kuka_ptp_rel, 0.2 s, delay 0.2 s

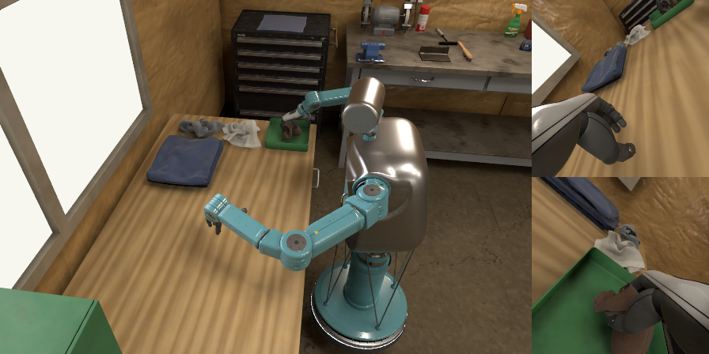R joints 121 105 -117 122 59 -55 39, 428 -486 855, 0 0 -100, 98 -21 0, 15, tips 15 33 125, 21 61 125, 5 63 125. L joints 93 48 -76 79 99 -62 -29, 619 240 903, 0 0 -100, -57 82 0, 31, tips 15 -24 124, 21 -70 125, 4 -70 125. Torso joints 209. Base. Camera 291 1210 1979, 11 -76 -64, -99 -15 1

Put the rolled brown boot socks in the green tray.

R: PTP_REL {A1 -0.43, A2 -0.16, A3 -0.61, A4 -0.18, A5 -0.71, A6 0.86, A7 0.54}
R: GRIP(12.4)
L: GRIP(31.3)
